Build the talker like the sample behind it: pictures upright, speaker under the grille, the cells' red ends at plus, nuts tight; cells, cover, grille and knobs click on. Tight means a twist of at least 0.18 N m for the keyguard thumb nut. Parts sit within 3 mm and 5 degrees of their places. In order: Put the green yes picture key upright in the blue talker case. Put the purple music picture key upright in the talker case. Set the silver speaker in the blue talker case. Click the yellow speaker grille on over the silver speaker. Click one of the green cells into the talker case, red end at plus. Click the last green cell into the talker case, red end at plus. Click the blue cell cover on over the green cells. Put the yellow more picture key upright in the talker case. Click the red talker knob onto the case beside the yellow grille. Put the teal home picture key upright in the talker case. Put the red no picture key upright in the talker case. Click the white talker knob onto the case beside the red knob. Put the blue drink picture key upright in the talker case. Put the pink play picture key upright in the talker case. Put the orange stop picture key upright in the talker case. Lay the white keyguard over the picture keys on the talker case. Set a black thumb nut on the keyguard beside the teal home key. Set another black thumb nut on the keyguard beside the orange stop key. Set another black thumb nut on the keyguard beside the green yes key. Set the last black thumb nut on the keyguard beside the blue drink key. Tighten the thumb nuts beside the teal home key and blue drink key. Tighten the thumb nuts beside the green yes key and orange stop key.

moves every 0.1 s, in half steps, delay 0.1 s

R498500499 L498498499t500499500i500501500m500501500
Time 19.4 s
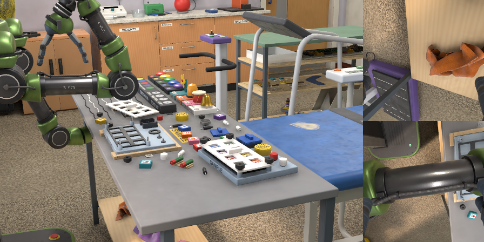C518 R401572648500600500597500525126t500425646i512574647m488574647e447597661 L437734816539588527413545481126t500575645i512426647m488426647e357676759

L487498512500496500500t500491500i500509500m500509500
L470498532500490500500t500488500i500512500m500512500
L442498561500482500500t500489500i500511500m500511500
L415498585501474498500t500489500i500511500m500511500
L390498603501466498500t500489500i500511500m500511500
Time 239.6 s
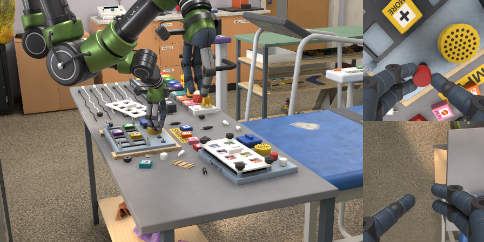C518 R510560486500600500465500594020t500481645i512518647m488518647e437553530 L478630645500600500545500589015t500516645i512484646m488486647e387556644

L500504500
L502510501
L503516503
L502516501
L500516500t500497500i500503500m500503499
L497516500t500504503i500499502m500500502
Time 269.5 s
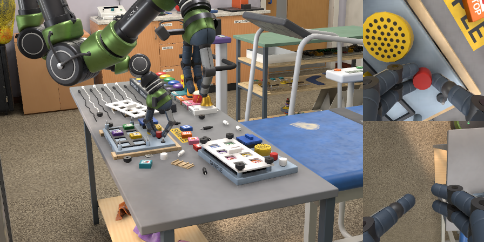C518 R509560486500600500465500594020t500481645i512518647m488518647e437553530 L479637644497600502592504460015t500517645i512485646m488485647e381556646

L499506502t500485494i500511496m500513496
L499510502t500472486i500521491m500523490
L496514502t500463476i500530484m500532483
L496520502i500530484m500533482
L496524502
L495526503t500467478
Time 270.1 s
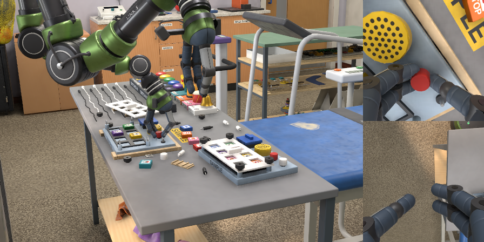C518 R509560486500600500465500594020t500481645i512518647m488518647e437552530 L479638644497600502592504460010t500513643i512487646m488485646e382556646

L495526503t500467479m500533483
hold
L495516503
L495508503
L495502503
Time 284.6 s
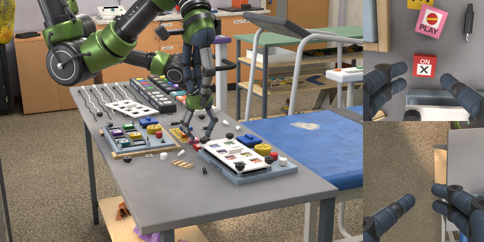C518 R510560486500600500465500594020t500481645i512518647m488518647e437553530 L512634628498600499594502533041t500530646i512472647m488472647e417548638

L499526502m500496500
L499530502
L499530502t500501500
L496528502
L497520500
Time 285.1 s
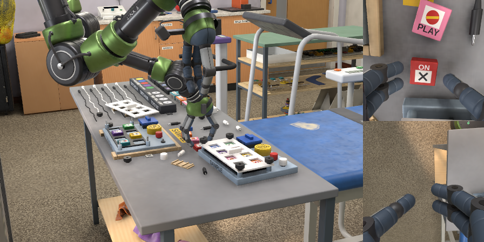C518 R510560486500600500465500594020t500481645i512518647m488518647e437553531 L513640628498600499594502533049t500534646i512467647m488467647e420546638

L497514500
L497508500
hold
hold
hold
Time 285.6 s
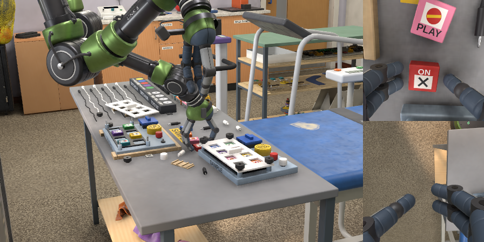C518 R510560486500600500465500594020t500481645i512518647m488518647e437553530 L513643628498600499594502533050t500534646i512467647m488467647e422545637

L497498503t500495500i500505500m500506500
L496500505
Lt500495500i500505500m500506500
Lt500494500i500505500m500506500
Lt500494500i500505500m500506500
Lt500494500i500505500m500506500
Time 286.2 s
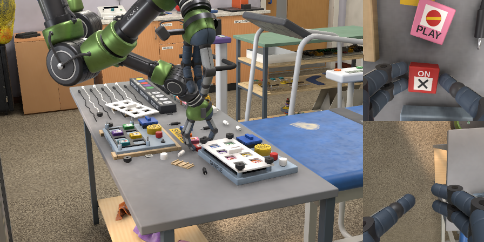C518 R510560486500600500465500594020t500481645i512518647m488518647e437553530 L512643628498600499594502533036t500527646i512473647m488475647e422545637

Lt500499500i500505500m500501500
Lt500497499i500502500m500503499
Lt500493498i500503499m500506498
Lt500489496i500505498m500508497
Lt500490497i500506498
Lt500490497i500507498m500508498
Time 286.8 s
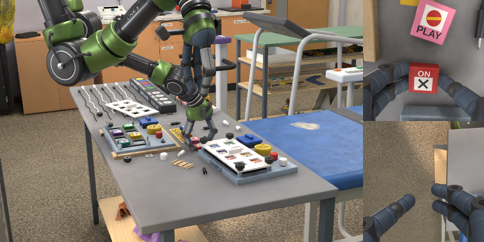C518 R510560486500600500465500594020t500481645i512518647m488518647e437553530 L512643628498600499594502533032t500524645i512475647m488476647e422545637

Lt500491498m500509498
hold
L499494502
L499484502500498500500
L496462502500494500500
L489438504500486500500
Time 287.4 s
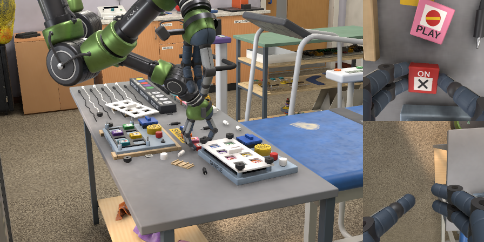C518 R510560486500600500465500594020t500481645i512518647m488518647e437553530 L513642628498600499594502533031t500524645i512475646m488476647e422546637

L460418518500462500500
L425414535500436500500
L385438554500414500500
L361468562500400500500
L349490570499392502500
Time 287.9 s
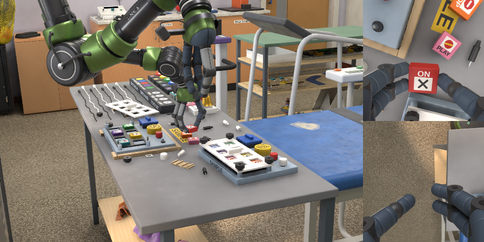C518 R510560486500600500465500594020t500481645i512518647m488518647e437553530 L502627634499600498578502562031t500524645i512475646m488476647e406552640

L348498572500388503500
L346500573500390503500
L348502569502394501500
L360508564502408501500
L381518555502426501500
